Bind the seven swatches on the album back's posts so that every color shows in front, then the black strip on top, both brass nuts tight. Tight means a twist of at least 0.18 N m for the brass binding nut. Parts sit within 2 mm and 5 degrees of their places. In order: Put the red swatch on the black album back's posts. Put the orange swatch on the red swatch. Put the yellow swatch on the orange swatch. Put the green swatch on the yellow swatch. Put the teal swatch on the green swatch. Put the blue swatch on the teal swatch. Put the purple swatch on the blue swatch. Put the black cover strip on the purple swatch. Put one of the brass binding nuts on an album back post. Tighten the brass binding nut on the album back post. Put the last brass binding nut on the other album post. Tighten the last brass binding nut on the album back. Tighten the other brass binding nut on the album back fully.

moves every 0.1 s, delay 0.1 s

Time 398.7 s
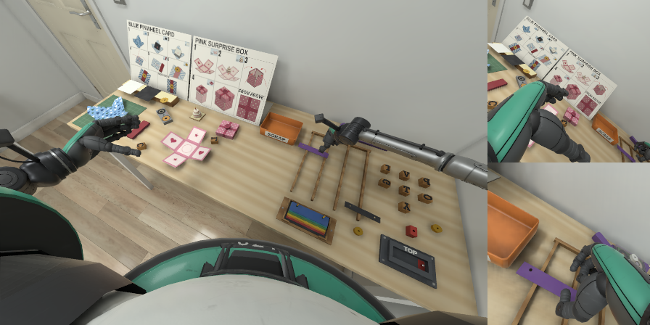C557 R581642362483599503547506588019t517523607i517571608m506543574r490540566l479539559e610559267 L432583325588533533533504406096t515512623i521394624m504394625r487393622l472396602e421592209

hold
hold
hold
hold
Re500504497
Re499512493
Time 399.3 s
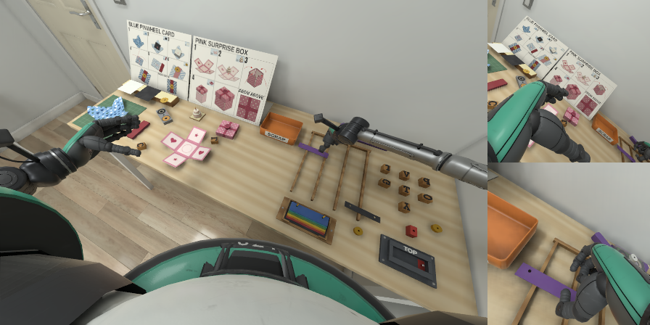C557 R581643362484599503548505588019t517523607i517571608m506543574r490540566l479539559e610559268 L432583326588533533533504406096t515512623i521394624m504394625r487393622l472396602e421592209

R499500499e497519490
Re495522489
Re493522489
Re491523489
Re489523489
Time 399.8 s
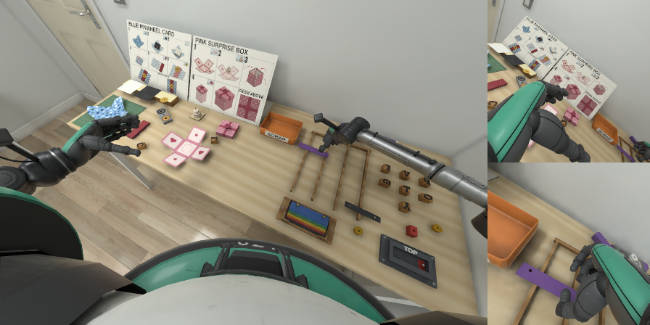C557 R581642362484599503548505588019t517523607i517571608m506543574r490540566l479539559e608568263 L432583325588533533533505406096t515512623i521394624m504394625r487393622l472396602e421592209

R500501500e487523489
Re486523490
Re484523490
Re482523491
Re479522492
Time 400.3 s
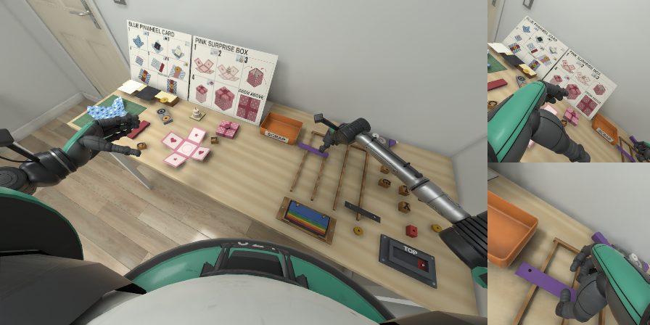C557 R581642363484599503548505588019t517523607i517571608m506543574r490540566l479539559e601579258 L432583325588533533533504406096t515512623i521394624m504394625r487393622l472396602e421592209

R499501499e477521493
R500501499e482515495
Re491507498
hold
hold
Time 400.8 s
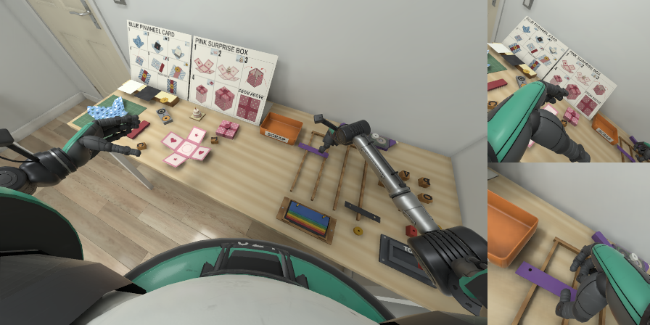C557 R581643362484599503548505588019t517523607i517571608m506543574r490540566l479539559e593588255 L432583326588533533533505406096t515512623i521394624m504394625r487393622l472396602e421592209

R495504501501500499500
R490509502502500498500
R486514503502501497500
R487515503502502497500
R490516503502501498500
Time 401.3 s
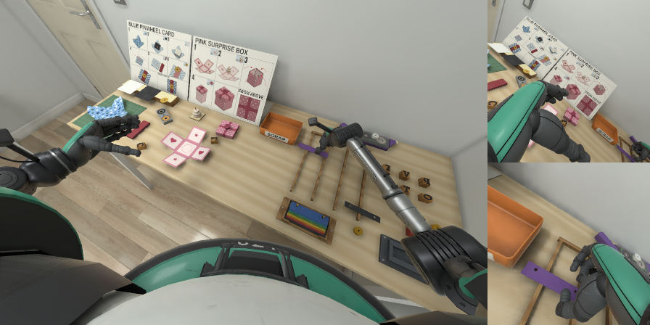C557 R578646363486599505549502587019t517523607i517571608m506543574r490540566l479539559e590589256 L432583326588533533533505406096t515512623i521394624m504394625r487393622l472396602e421592209

R495516501
R498513500
R500509500
R500504500
hold
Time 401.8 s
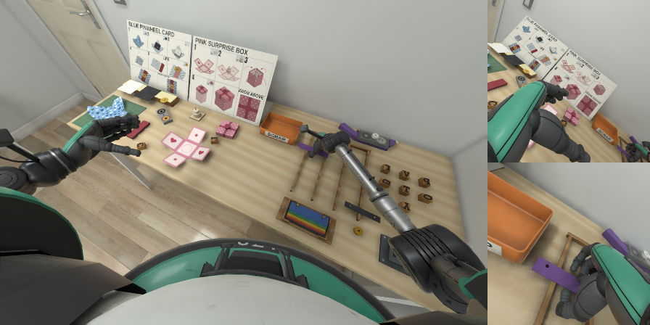C557 R575653364488599507549500587019t517523607i517571608m506543574r490540566l479539559e586591257 L432583326588533533533505406096t515512623i521394624m504394625r487393622l472396602e421592209

hold
R500500500t500505500i500495500
hold
Ri500495500
R500500500i501495500
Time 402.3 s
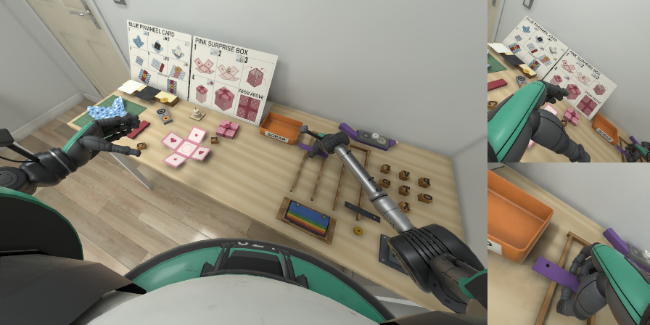C557 R575653364488599507549500587013t517527607i517567608m506543574r490540566l479539559e586591257 L432583326588533533533505406096t515512623i521394624m504394625r487393622l472396602e421592209

Ri501495500
Rt500499499i500498499
Rt500502498i500497498m500500498r500500498l500501498
Rt501505497i501496497m500500497r500500497
Rm500500497l501500497
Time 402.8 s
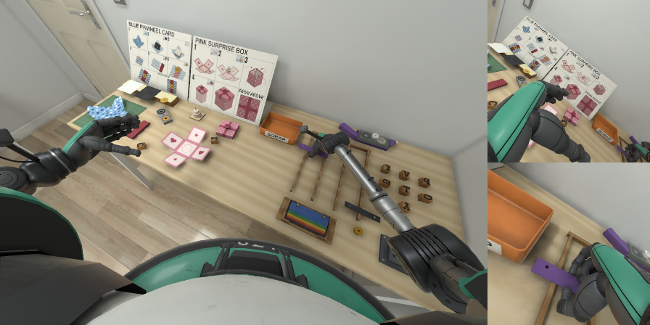C557 R575653364488599507549500587012t517527606i518565608m506543573r490540565l479539558e586591257 L432583326588533533533505406096t515512623i521394624m504394625r487393622l472396602e421592209

Rt500506498i501493497m500500497r500500497l501500498
Rm500500497r500500497l501500498
Rm500500497l500500498
Rm500500497r499500497l500500498
R500495500
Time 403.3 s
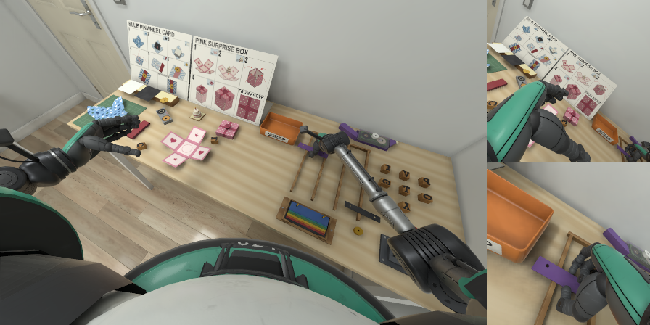C557 R575653364488599507549500587012t518528607i517565608m506543568r491540561l479540555e586591257 L432583326588533533533505406096t515512623i521394624m504394625r487393622l472396602e421592209

R500487500m500500497r500501497l500501498
R500475496
R498463488
R496465473m500501498r500501498l500501498
R494479455500499500500
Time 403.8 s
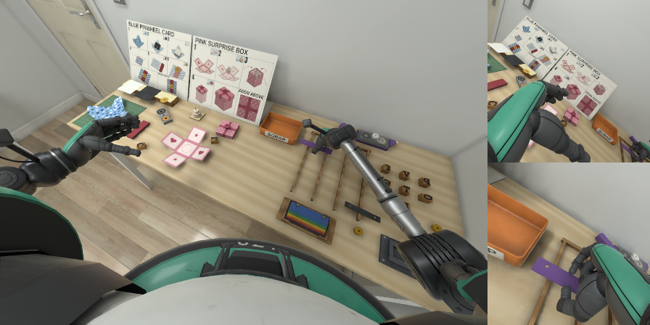C557 R575642361488599507550499587012t518528607i517565608m506544564r490541558l479541552e589591254 L432583325588533533533504406096t515512623i521394624m504394625r487393622l472396602e421592209

R492493443e523500454
R492498440499499500500m500501499r499501499
R492500440499498500500
R492501440
R491501439499498501500
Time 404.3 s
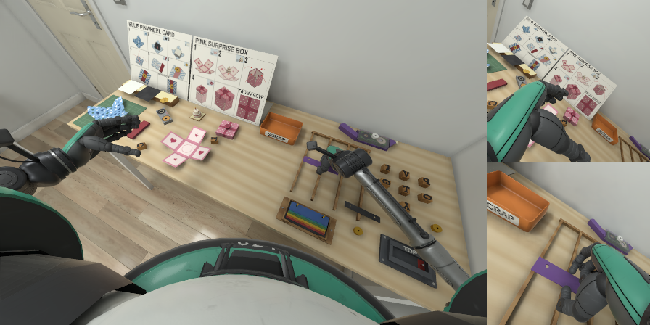C557 R571638332489599507548499588013t518528607i517565608m506545562r490542556l478541551e599590231 L432583326588533533533505406096t515512623i521394624m504394625r487393622l472396602e421592209

R491501439
R491501439499498500500e516476455
R491502440e515473458
R492504445e512473463
R493506454500499500500
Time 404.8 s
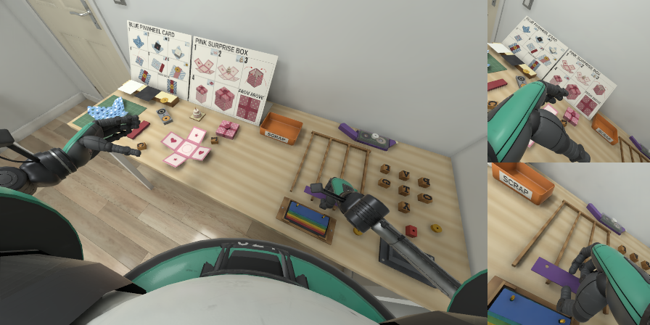C557 R567639302488599507546500589013t518528607i517565608m506545562r490542556l478541551e607580207 L432583326588533533533505406096t515512623i521394624m504394625r487393622l472396602e421592209

R496506469
R498504485
hold
hold
R492503504499499502500
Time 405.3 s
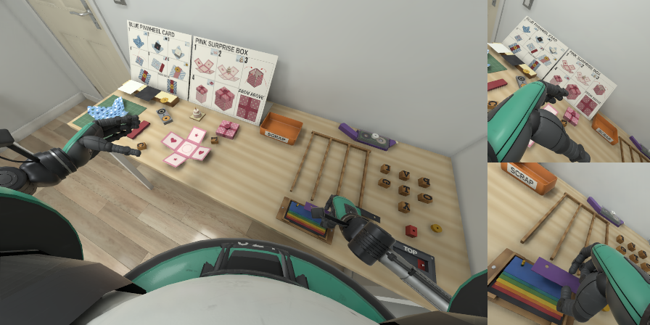C557 R565641291488599507545499589013t518528607i517565608m506545562r490542556l478541551e609573198 L432583326588533533533505406096t515512623i521394624m504394625r487393622l472396602e421592209

R483506507
R478507509500500503500
R479506508501500503500
R487506505
R495505502
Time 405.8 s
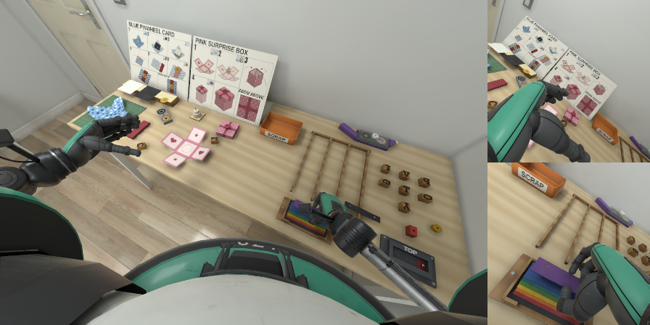C557 R557643294484598507545501590013t518528607i517565608m506545562r490542556l478541551e604580200 L432583326588533533533504406096t515512623i521394624m504394625r487393622l472396602e421592209

R500505500
R501504500
R500505500
R500505500
R500504500
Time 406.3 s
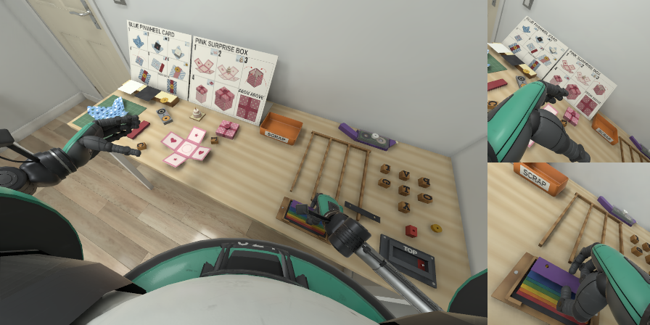C557 R556646295484598507545501590013t518528607i517565608m506545562r490542556l478541551e602582200 L432583326588533533533505406096t515512623i521394624m504394625r487393622l472396602e421592209

hold
hold
hold
R500505500502500502500
R501510500504500503500
R501509499
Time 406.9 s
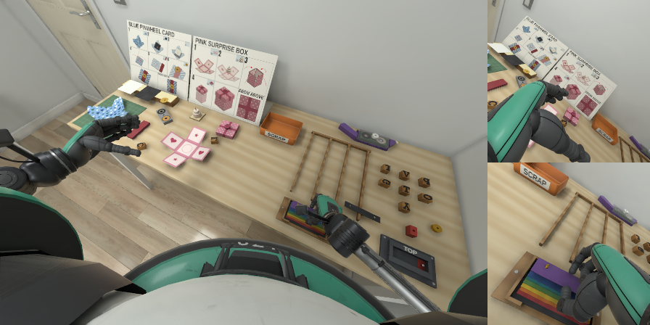C557 R556648295483598508545501590013t518528607i517565608m506545562r490542556l478541551e602582200 L432583326588533533533505406096t515512623i521394624m504394625r487393622l472396602e421592209

hold
hold
hold
Rt500503499i501496499
Rt500500501i500499500
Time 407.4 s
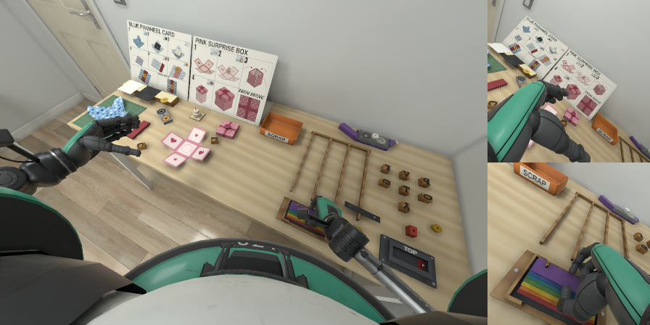C557 R556650295481598510545499590012t518528607i517565608m506545562r490542556l478541551e601582199 L432583326588533533533505406096t515512623i521394624m504394625r487393622l472396602e421592209

Rt500499500i500501500
Rt500498500i500502500
Rt500497500
Ri500502500
hold
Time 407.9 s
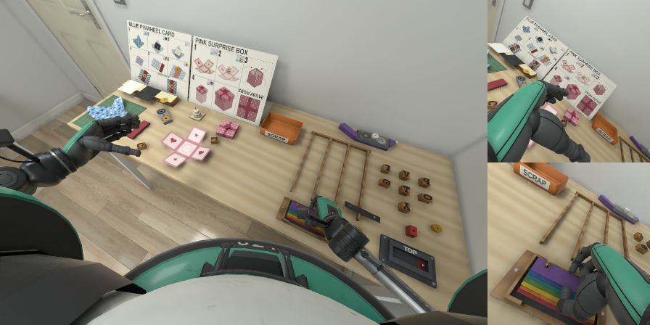C557 R556650295481598510545499590015t518526606i518567608m506545562r490542556l478541551e601582199 L432583326588533533533505406096t515512623i521394624m504394625r487393622l472396602e421592209

R500499500t499498501
R499492500
R499481500e508494502
R502468503t500501500m500499504r500498502l500499502e515489504
R508456507500498501500m500499506r500498506l500498505
R519459516501494502500m500500506r500499505l500499504
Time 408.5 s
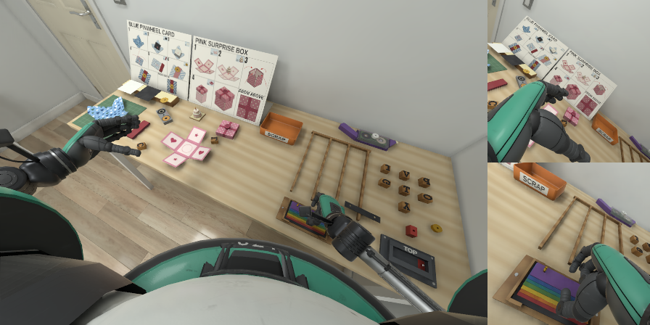C557 R556643295481598510545499589017t517524607i517568608m506545563r490542556l478541551e604579199 L432583326588533533533505406096t515512623i521394624m504394625r487393622l472396602e421592209

R535475529501489502500m500500506r500500503l501498503
R547490540501486503500m500500505r500500502l501499504
R552496545501485504500m500499505r500500502
R552498544501486504500r500500502
R551498543501486503500r500500502
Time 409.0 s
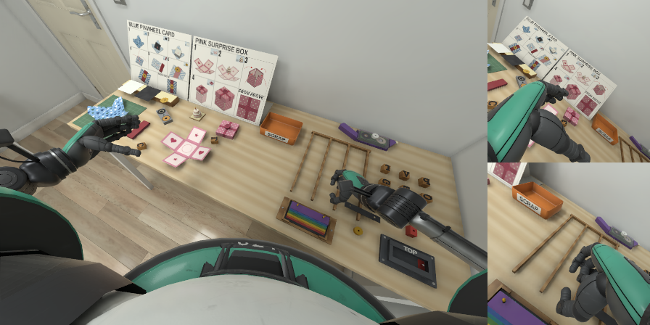C557 R573632309475597507527500596015t517525607i517568608m506544573r490540563l479539558e621562211 L432583326588533533533505406096t515512623i521394624m504394625r487393622l472396602e421592209

R546498538502488503500r500500502l500500501
R538498531502491502500r500500502
R525499519501494502500
R511500509r500500501
hold
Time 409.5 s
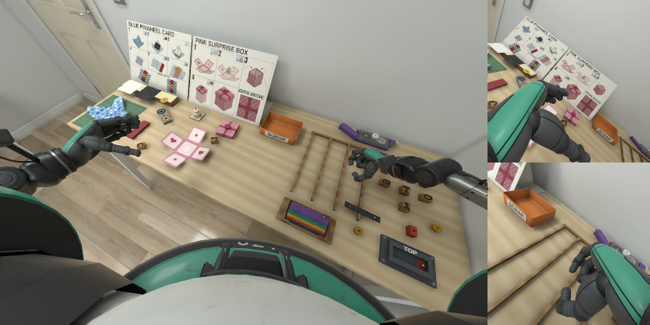C557 R594631326469595504508499600015t517526607i517568608m506543574r490540565l478539559e626554224 L432583325588533533533504406096t515512623i521394624m504394625r487393622l472396602e421592209

hold
hold
hold
B500500499
B500502491
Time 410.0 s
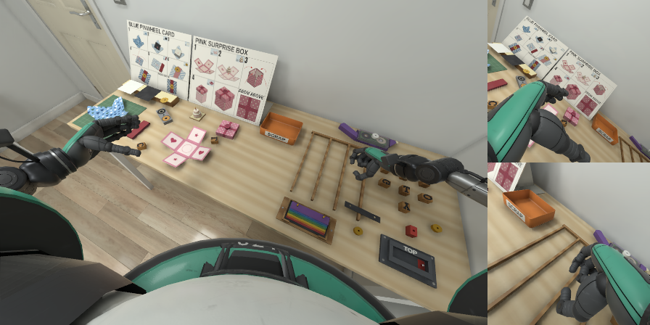C557 R594631327469595504508499600015t517525607i517568608m506543574r490540566l478539559e626554224 L432583326588533533533505406096t515512623i521394624m504394625r487393622l472396602e421592209

B500506475
B499510457
B499512444
B499514435
B499515431
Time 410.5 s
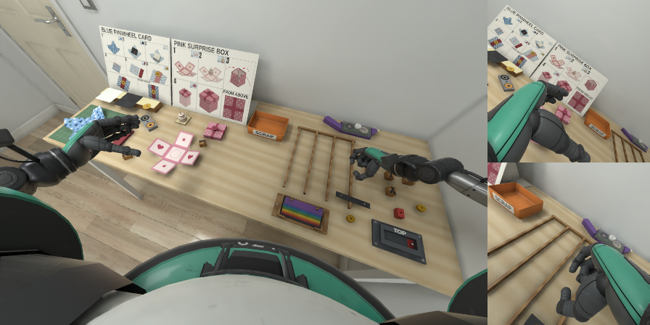C557 R594631327469595504508499600015t517525607i517568608m506543574r490540566l478539559e627554227 L432583326588533533533505406096t515512623i521394624m504394625r487393622l472396602e422592207

B499515433
B499512442
B499510455
B500506471
hold
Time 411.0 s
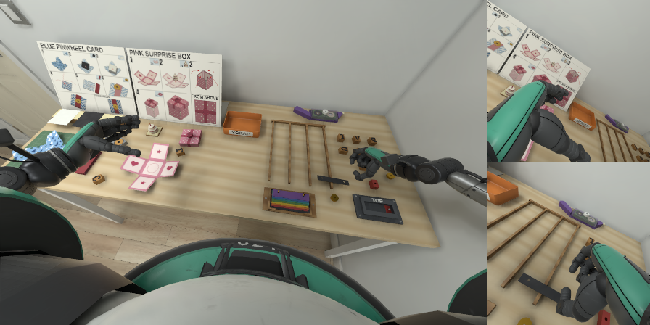C557 R594631327469595504508499600015t517525607i517568608m506543574r490540566l478539559e627554226 L432583326588533533533504406096t515512623i521394624m504394625r487393622l472396602e422592208

hold
hold
hold
hold
hold
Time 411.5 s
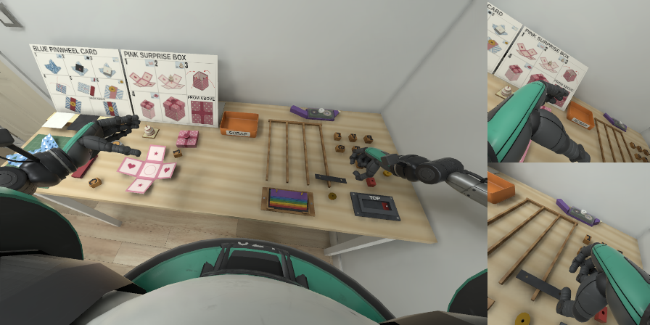C557 R594631327469595504508499600015t517525607i517568608m506543574r490540566l478539559e626554224 L432583326588533533533505406096t515512623i521394624m504394625r487393622l472396602e420592209

hold
hold
R500511501
R499522501
R498529501500499500500
